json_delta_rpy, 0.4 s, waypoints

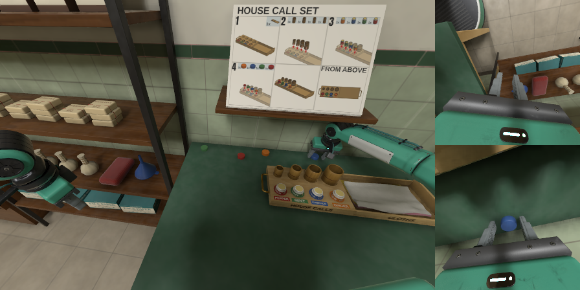R 660 -581 841, 25 -9 -96, 36 93 1, 54. L 439 339 1000, 13 -1 -99, 59 81 7, 24. Base. Head -8 40. Camera 139 -12 1415, 76 -11 -65, -14 -99 0

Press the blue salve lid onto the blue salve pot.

{"right": {"position": {"x": 9.9, "y": -1.4, "z": -4.0}, "rotation": {"roll": -0.1, "pitch": -0.1, "yaw": 0.0}}, "left": {"position": {"x": -1.0, "y": 0.4, "z": 0.3}}}
